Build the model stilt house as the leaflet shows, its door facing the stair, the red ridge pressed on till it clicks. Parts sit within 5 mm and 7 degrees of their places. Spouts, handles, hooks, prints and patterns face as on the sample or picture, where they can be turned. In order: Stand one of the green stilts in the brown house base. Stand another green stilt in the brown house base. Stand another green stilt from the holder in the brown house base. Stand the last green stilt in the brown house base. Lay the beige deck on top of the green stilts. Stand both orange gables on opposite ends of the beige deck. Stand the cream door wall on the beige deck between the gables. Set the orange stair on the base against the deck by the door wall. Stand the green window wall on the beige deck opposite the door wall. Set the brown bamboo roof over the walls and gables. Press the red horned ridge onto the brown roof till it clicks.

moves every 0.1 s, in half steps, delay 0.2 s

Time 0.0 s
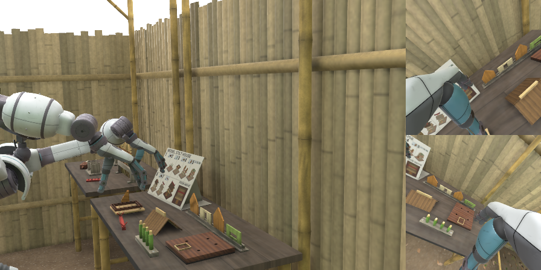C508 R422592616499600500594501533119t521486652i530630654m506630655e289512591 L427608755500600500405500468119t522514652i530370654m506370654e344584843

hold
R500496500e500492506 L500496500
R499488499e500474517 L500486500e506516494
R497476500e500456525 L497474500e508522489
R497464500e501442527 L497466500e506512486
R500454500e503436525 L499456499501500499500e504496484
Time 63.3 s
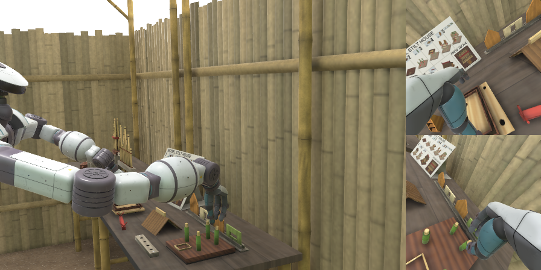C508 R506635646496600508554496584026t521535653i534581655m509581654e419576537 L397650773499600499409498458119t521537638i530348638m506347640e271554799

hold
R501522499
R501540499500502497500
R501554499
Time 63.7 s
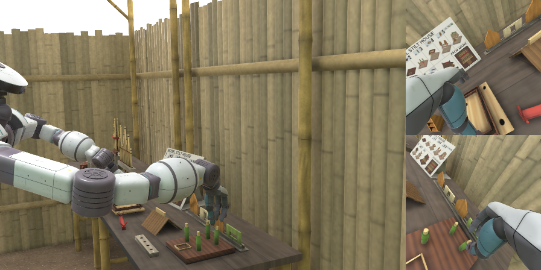C508 R506636646496600508554495584026t521535653i534581655m509581654e418577537 L397650773499600499409498458119t521537638i530348638m506347640e271554799

R501550499t500501500i500497499m500498500
R500540500t500504500i500493499m500495500
R499526501i500494500
R500512500t500504500i500496500m500495500
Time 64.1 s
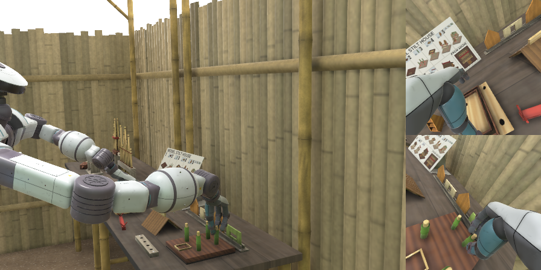C508 R507646645497600508555495583022t522536653i534578654m509579654e417582538 L397650773499600499409498458119t521537638i530348638m506347640e271554799

R500504500t500504500i500495500m500495500
Rt500504500i500495500m500495500
Rt500504500i500499500m500495500
Rt500502500i500501500m500495500
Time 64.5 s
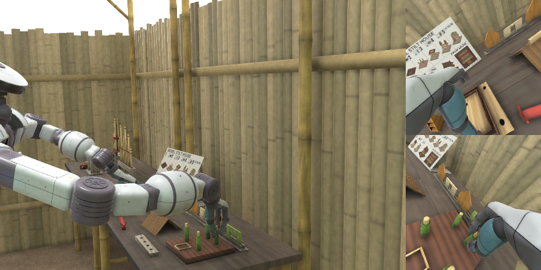C508 R507647645497600508555495583011t522541653i534573655m509573655e417583538 L397650773499600499409498458119t521537638i530348638m506347640e271554799

Rt500503499i499497499m500498499
Rt501511496i499492497m500496497
Rt501516495i498490497m499494496
hold
R499500501499500499500t501514496
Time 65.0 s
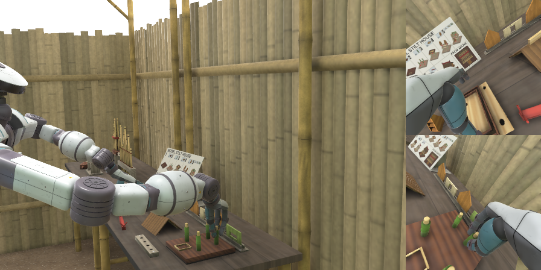C508 R507648645497600508555495583008t522543653i534572654m509571654e417583538 L397650773499600499409498458119t521537638i530348638m506347640e271554799

R497500503494498497500
R496500504492498494500
R494500506492500494500e504484501
R497504503e504488501
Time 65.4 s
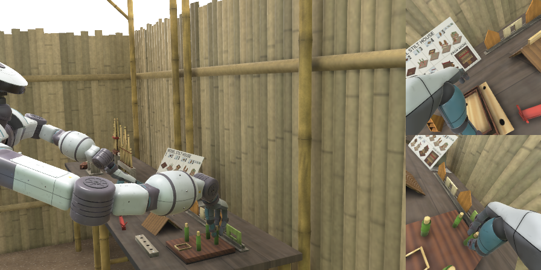C508 R506648646499600505554496584007t522544653i533572655m508570654e418582538 L397650773499600499409498458119t521537638i530348638m506347640e271554799

R500506500
R499508499
Rt502516495i498490497m500494498
Rt502518494i498489496m500493497
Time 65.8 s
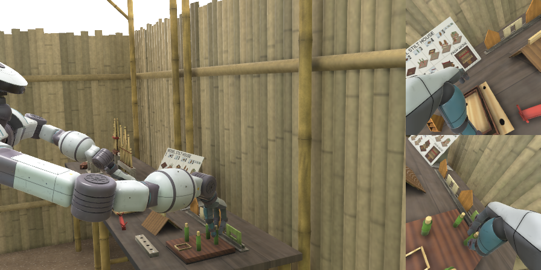C508 R506648646501600503555497584007t521544653i533572655m508570653e418580539 L397650773499600499409498458119t521537638i530348638m506347640e271554799

Rt502520493i498488496m500492497
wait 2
R501504499t501510497i499494498m500496498 L499518499
R501502499t500499500i499500500m499500500 L496536499
Ri500501500m500501500 L497546500
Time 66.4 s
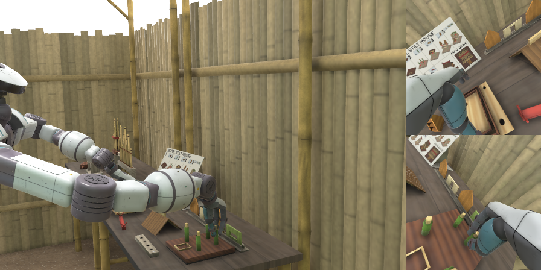C508 R506648646501600503555497584006t521544653i534571655m509570654e418580538 L397651773499600499409498458119t521537638i530348638m506347640e271554799

R500502500 L500542500499500499500t500498502i500502502m500503502
Rt500500499i500501500m500501500 L500534500t500494504i500505505m500506505
R500496500t500499500i500501500m500501500 L500522500t500491506i500509507m500509507
R500474500t500495500i499505500m500506500 Lt500489507i500511508m500510508
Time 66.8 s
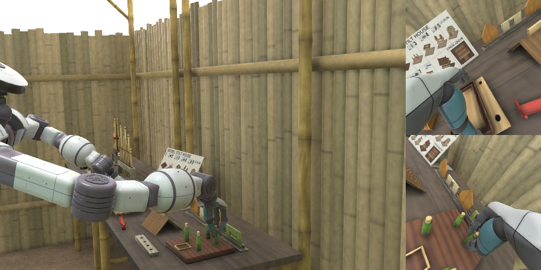C508 R506648646501600503555497584010t521542653i534573655m509571654e418580538 L397660773499600498409498458119t521535640i530350640m506350642e274556799

R500452500t500490500i500510499m500512500 Lt500492504i500507504m500508505
R500444500t500492500i500509499 L499500501t500506497i500501501m500506504
R497456500t500496501i500505500m500505501 Lt500499499i500508502m500504500
R500476500 Lt500486505i500515505m500507500
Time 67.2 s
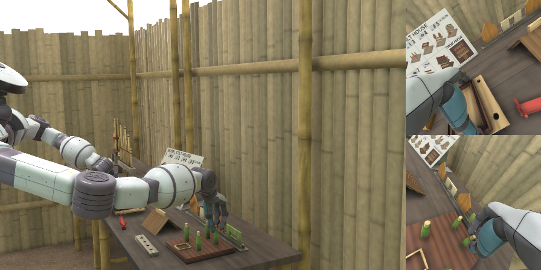C508 R506640646501600503554497584027t521534653i534581654m508582654e419577537 L397661773499600498409499458119t521528644i530358646m506359649e274556799

Rt500501500 Lt501473510i499521506m500510501
Ri500499500 Lm500510501
R500500500 Lt501471508i499523507m500514504
R501496501 L500498500t500470508m500514504
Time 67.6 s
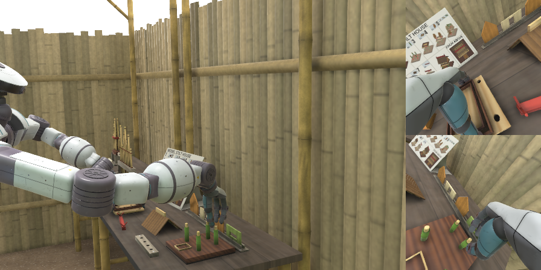C508 R506637646501600503554497584028t521534653i534583655m509582655e419576537 L397661773499600498409498458119t522527645i530363648m506362649e274556799

R511478506 L501484499
R524460513e513476521 L504466493500502500500
R547446524e523470548 L518448476500508500500
R564446535e527472575 L535442456500516500500
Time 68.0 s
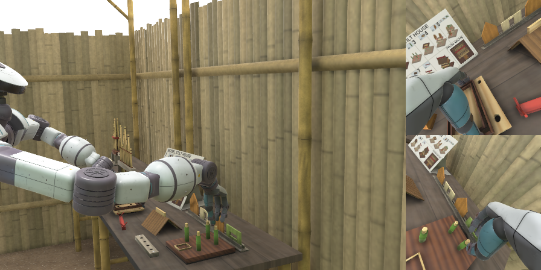C508 R508633647501600503555497584028t521534653i534582655m509582655e420574539 L397658772499600498409498458119t522526645i529365649m506364651e273556799

R575452541e527474592 L551446438500522500500
R575460541 L562456426500526500500t499473507i500521506
R557472531 L566466419501528501500t498475506i500520506
R538478521 L565470418500530500500t498476506m501512502
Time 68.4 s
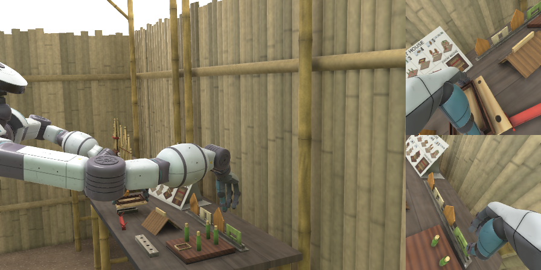C508 R523622655500600503554498584028t521534653i534582655m509582655e425568557 L406647760499600499404499472119t522525646i529364649m506363651e280557799

R520486508 L565472415500530500500t498478505i500519505e578508499
L565476415500530500500t498480505i500518505m500512502e585506494
L566480414500530500500t498482505i500517505m500511502e589508490
L566484414497530500500t497484504e588510486
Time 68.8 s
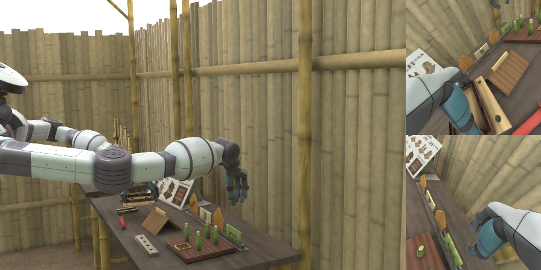C508 R528619658500600503554498584028t521534653i534582655m509582655e427566565 L420641743498600500400498494119t522524646i530363649m506363651e298559799

L568486415497530500500i500516505e592508482
L566488416499530499500t497485504
L565490415500530500500
L566490414500528500500t498486504i499516505
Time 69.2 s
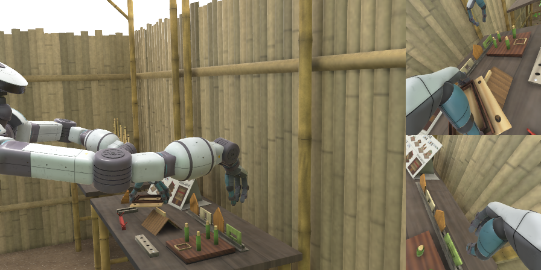C508 R528620658501600503554497584028t521534653i534582655m509582655e427567565 L434638725498600499401498516119t521524646i530362649m506362651e317561795

L568490412499528499500e596502463
L566494414499530499500
L568494415500530497500t498487503i500515504m500511501
L565496415500530500500
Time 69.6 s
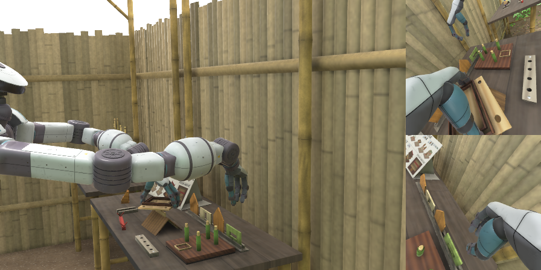C508 R528619658501600503554497584028t521534653i534582655m509582655e427566564 L448636706498600500407498537119t521525646i530363649m506363651e337562788

L565496415500530500500e592500445
L566496414499530499500t498486504i499517505m500512502
L568498415500530497500t498483505i499519506m500514503
L566500414499530499500t499481505i499520506
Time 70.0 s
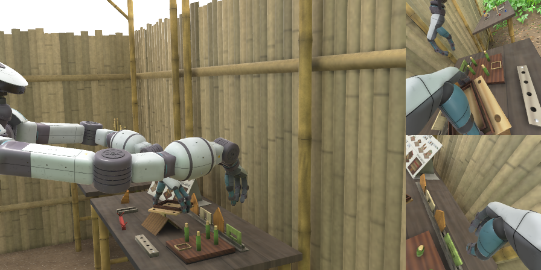C508 R528620658501600503554497584028t521534653i534582655m509582655e427567564 L462636688498600501418498557119t521524646i530362649m506362650e356563776

L566498414499530499500e582510424
L568498415500530500500t499482505i500518505m500512502
L568500415501530499500t498483505i500517505
L565504415500528497500t498485504i500516505
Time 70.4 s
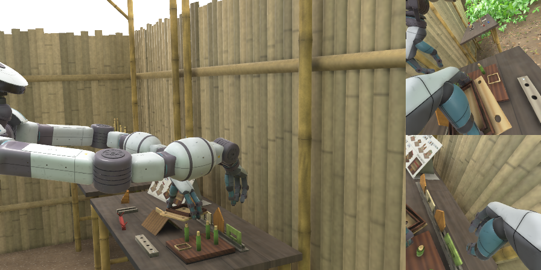C508 R528619658501600503554497584028t521534653i534582655m509582655e427566565 L477635670498600501432498574119t521525646i530363649m506363651e374566760

L562504418500526497500m500511502e565518407
L556504426499524499500t498486504e558514408
L542506446500520500500i499515504
L527510467501512499500t498487503
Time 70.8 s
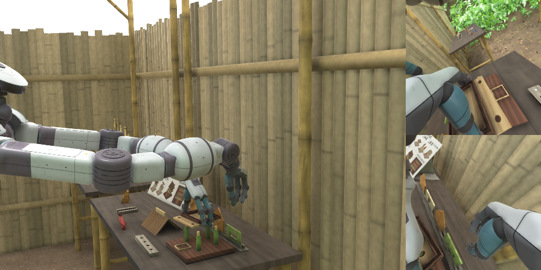C508 R528620658501600503554497584028t521534653i534582655m509582655e427566564 L490636653498600501448498586119t521525646i530363649m506363651e388570740

L513506484500506497500t499488503
L503502494
L500500500t498487504i500516505m501512502
Lt498486504i500517505
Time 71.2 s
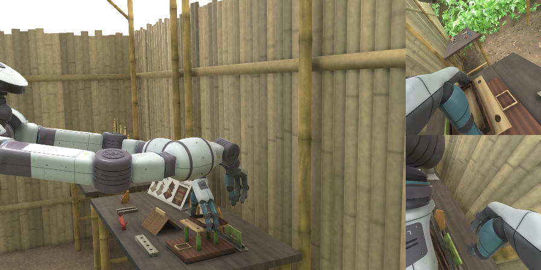C508 R528619658501600503554497584028t521534653i534582655m509582655e427566564 L494638648499600501454498589119t522524646i530362649m506362651e391572733

Lt498485504
Lt498485504m500512502
L500500500
L500500500501500501500t498486504
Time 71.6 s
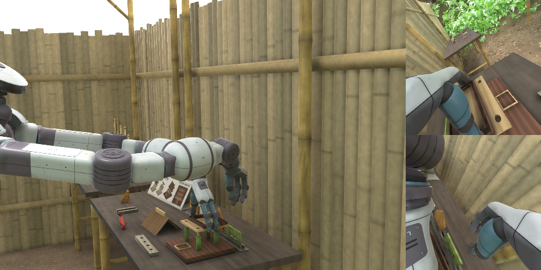C508 R528620658501600503554497584028t521534653i534582655m509582655e427566564 L494638648499600501454498589119t522525646i530363649m506363651e391572733

L501502499
L501508499501502501500
L500514500
L500518500
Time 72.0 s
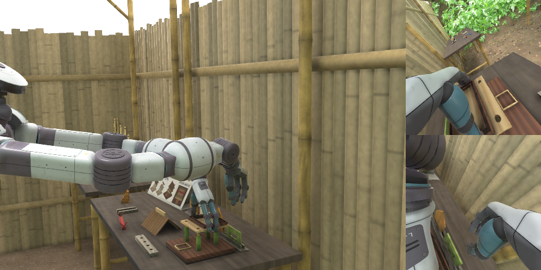C508 R528619658501600503554497584028t521534653i534582655m509582655e427566564 L494639648498600502454497589119t522525646i530363649m506363651e392572732

L500518500
L500518500
L500520500
L500526500
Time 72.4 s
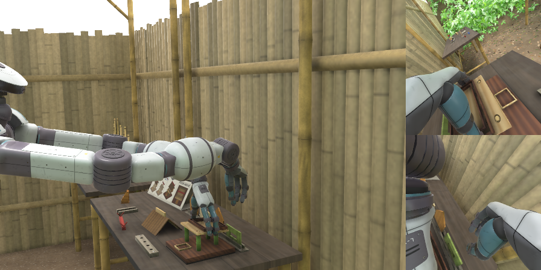C508 R528619658501600503554497584028t521534653i534582655m509582655e427566564 L494642648498600502455497589119t521525646i530363649m506363651e392574731

L499530501
L499528501
Lt501480506m500509501
hold
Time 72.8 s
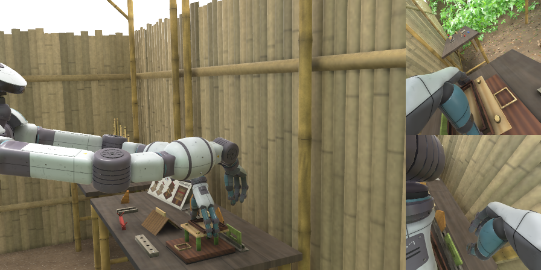C508 R527619658501600503554497584028t521534653i534582655m509582655e427566564 L494643648498600503455496589119t520526645i530364649m506363651e392575730

hold
L501514501t503489504i500508503m500505501e497500506
L501506501t500501500i500501500m500500501e499496507
Li500499500m500499500e496502507
L500506500t499501499i500500499
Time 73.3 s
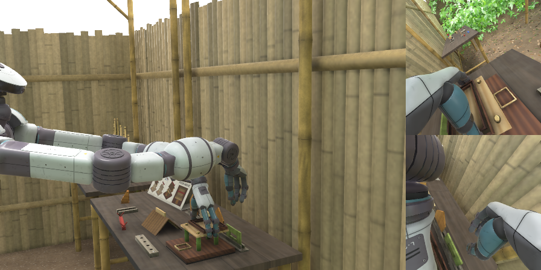C508 R527619658501600503554497584028t521534653i534582655m509582655e427567564 L494643648498600503455496589119t521526645i530363649m506363651e392573730

L499502501499498499500t499500499i500499499m500499499
L499498501t499500499m500499499
L501480501t500504497i500495497m500495496
L503462500t501508495i500490493m500492492
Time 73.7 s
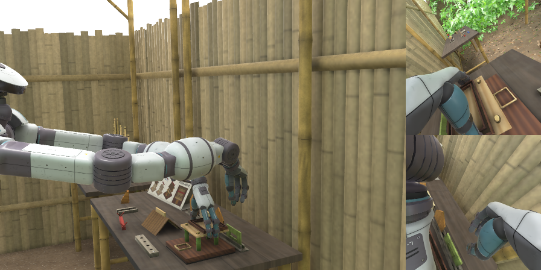C508 R528619658501600503554497584028t521534653i534582655m509582655e427567564 L494643648498600503454496589119t520528644i530361648m506361650e392574731

L501454499i500490492m500489491
L499462499t501503498i500494495m500493494
L500478500
Lt500499501
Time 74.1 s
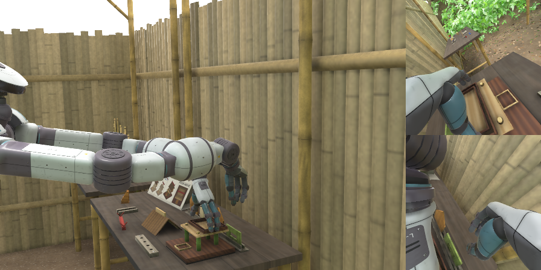C508 R528619658501600503554497584028t521534653i534582655m509582655e427566564 L494636648498600502454497589119t521536639i530352641m506351642e392570732

L500502500
hold
hold
Lt500498502i500502503m500501502
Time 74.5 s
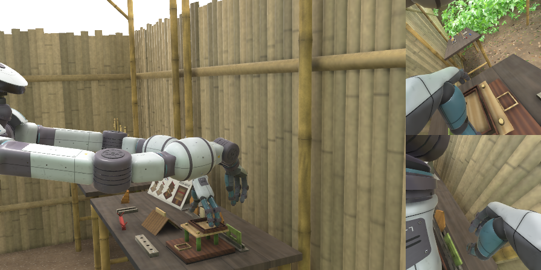C508 R528619658501600503554497584028t521534653i534582655m509582655e427567564 L494634648498600502454497589119t521535640i530351640m506350640e392570732

Lt501492505i501510508m501506505
Lt500485509i503514511m502513510
Lt500482509i503515509m503514510
Lt502486507i502513507m502514509
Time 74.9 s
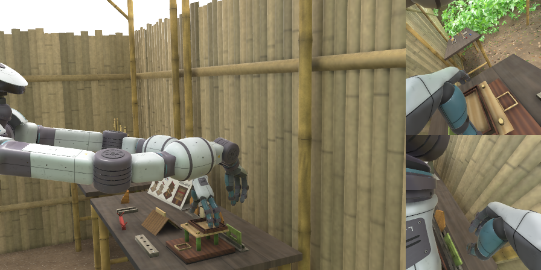C508 R528619658501600503554497584028t521534653i534582655m509582655e427566564 L494634648498600502454497589119t522528645i532358647m507356646e392570732

Lt503493504i501507504
Lt500497501
hold
L500498503t498494501i500501500m500502500
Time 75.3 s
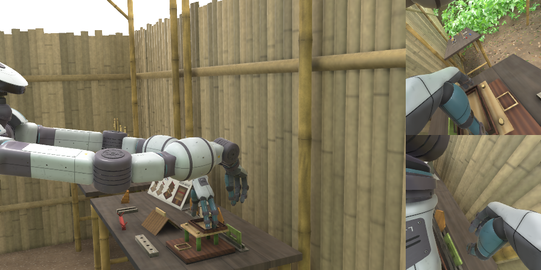C508 R528619658501600503554497584028t521534653i534582655m509582655e427567564 L494634648498600502454497589119t523514652i534370654m509369655e392570732

L497490520500492500500t499490502i500504501m500506500
L496482541500482500500t499488501i500507500m500509500
L493478566499474499500t500488500i500507499m500510500e470476561
L492480582499468499500t500489500i500506499m500511500e460472571
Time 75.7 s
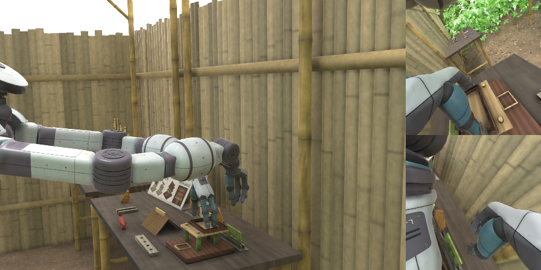C508 R528620658501600503554497584028t521534653i534582655m509582655e427567564 L494632652498600502449497586108t522505653i534378656m509375655e390568736

L492484591499462499500t500490500i500507499m500511500e453474575
L490488592497460500500t500489500i500508500m500511500e455478571
L490490592497462500500t500489500i500510500m500511500e453480567
L490490592499462499500t500489500i500511500m500511500e453478561
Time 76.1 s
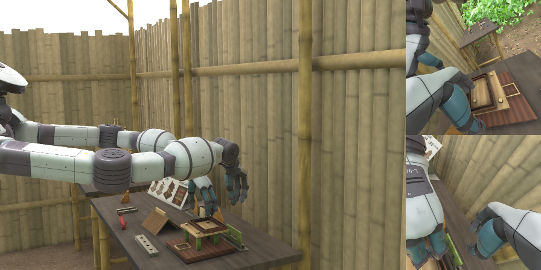C508 R528619658501600503554497584028t521534653i534582655m509582655e427567564 L492629670498600501428498569083t521491653i533387655m509389655e381563751

L492490591500462497500t500490500i500511500m500511500
R499500501t500501500i500498500m501498500 L487494592501462499500t500491500i500511500m500511500
R493504516497506497500t500504500i500496500m501496500 L490494592499462499500t500492500i500511500m500511500
R484508533494514492500t501506499i500497499m500496499 L492494593500460497500t500492500i500511500m500511500e458484542
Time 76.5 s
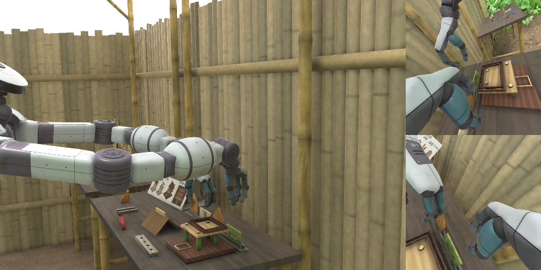C508 R528619658501600503554497584027t521534653i534582655m509582655e427567564 L490627689500600499412500547056t521478653i533401655m509403655e371559763

R472510551490524487500t500500501i500499500m500498500 L490496592500460497500t500492500i500511500m500511500e458484540
R466510562489530486500t500499500m500499500 L490494592500462497500t500491500i500511500m500511500e463488534
R460510571487532484500t501508498i499495499m500495498 L490498592501462499500t500491500m500505500e463494531
R460512574487532484500t500501500i500499500m500500499 L490500592501462499500t500497500i500506500m500505500e463496528
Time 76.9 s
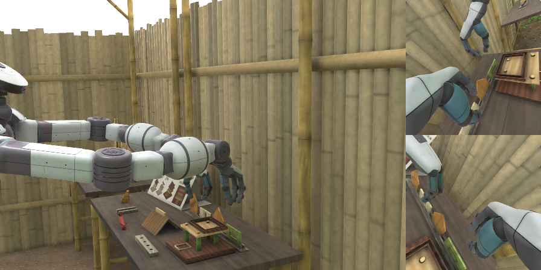C508 R523621667508600496567498574022t521536653i534579655m509578655e427564565 L488626709502600499402502520033t521469653i533415655m509416655e362557772

R462514575484532484500t500505499i500498499m500498499 L490502592501462499500t500497500i500504500e466498525
R465516572483534486500t499497501i501502501m500503501 L490502592501462499500t500498499m500502499e469498523
R463526571484532487500 L489504591501462499500t501489497i499506498m500506498e472500520
R468526564486528489500t500497501 L490504592501460499500t500499500i500501500m500501500e473500518
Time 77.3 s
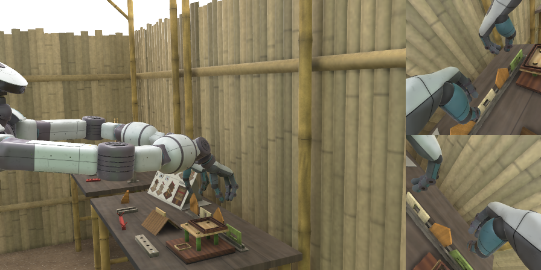C508 R515625681516597482582497557015t522541652i534577654m509576653e428561577 L486626728503600499400503492022t522464653i533421655m509421655e355556778

R476530547487522493500 L493506586503462497500t500495499i500503499m500503499e477502514
R486530528490514496500 L493512578503466497500t499505502i501498501m500498501e484504510
R494518514 L496512558501474499500t499503501
R497510503499502499500 L496516538501484499500
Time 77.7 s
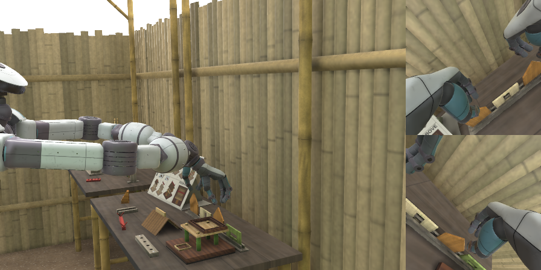C508 R510630691517594471590496543020t521538653i534578655m509578654e427562593 L484627747505600500406505465015t522459652i533424654m509424654e350556781

L497510517503492500500t500501500i500499500
hold
L500500500500500500500
hold
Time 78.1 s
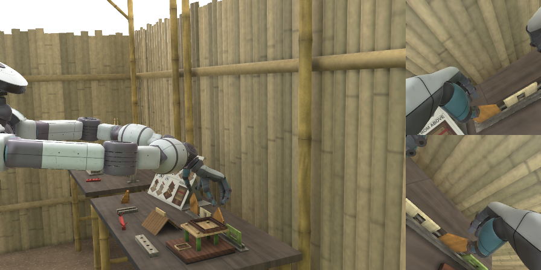C508 R510631692518594471591496542020t521538653i534578655m509578654e426562594 L483629752505600502409505458020t521462653i534422655m509422654e349558781

hold
R499520501501500501500
R499544499 L500502497
R499566499e496530507 L500522497
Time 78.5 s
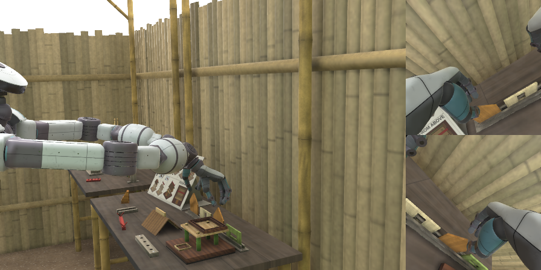C508 R510632692518594471591496542020t521538653i534578655m509578654e426563594 L483629752505600501409505458020t521462653i534422655m509422654e349558781

R501572499e494532508 L500544500500502500500
R501570501e493534510 L499564501
R500560503t500502500i500497500m500499500e493530510 L500574503
R500540500t500505500i500494500m500496500 L500570500
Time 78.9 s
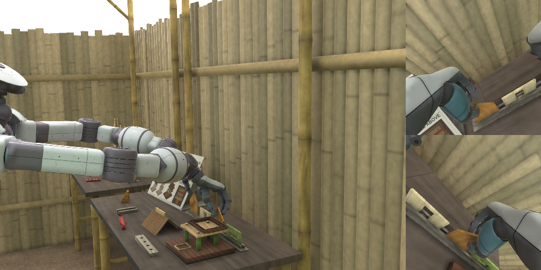C508 R510647691517594471591497542020t521538653i534578655m509578654e425570596 L483637752505600501409505459020t521462653i534422655m509422654e350561781

R499526499t500505500 L499558499t500498500i500502500m500501500
R499512499t500505500i500494500m500496500 L499540499t500495500i500505500m500505500e506514494
Rt500505500i500494500m500496500 L499526499
Rt500504500i500494500m500496501 L500510500t500496500i500505500m500505500
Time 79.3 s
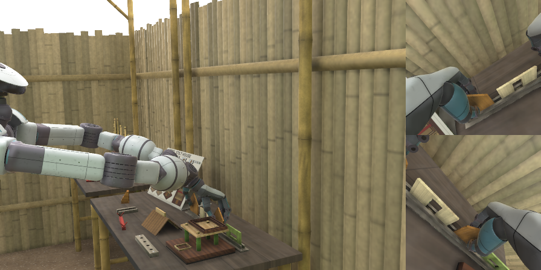C508 R510653692517594471591496542010t522543653i534572655m509574654e424574597 L483650752505600501409505459016t521461653i534424655m509424654e351567779

Rt500505500i499494499m500496500 Lt500496500i500505500m500505500
Rt500499500i499498499m500495500 Lt500496500i500505500m500505500
Rm500494499 Lt500496500i500505500m500505500
Rt500503499i500498499m500498500 Lt500501500i500506500m500505500
